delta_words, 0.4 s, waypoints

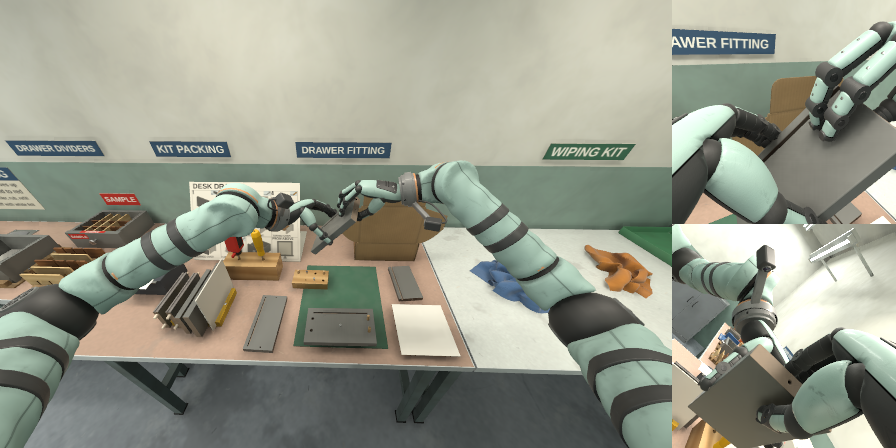R 24 261 393, -61 79 12, -78 -62 10, 12, tips 13 26 105, 18 50 106, 3 51 106. L -9 299 398, 78 62 -9, -15 5 -99, 74, tips 11 3 104, 18 -83 105, 3 -84 105. Base. Camera 631, 0 59 81, 100 0 0

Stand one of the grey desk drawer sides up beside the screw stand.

R right 0 close 12t501513496i500492497m501494498 L right 0 tipaway 0 close 15t505451493i500543495m499512500 B500500500
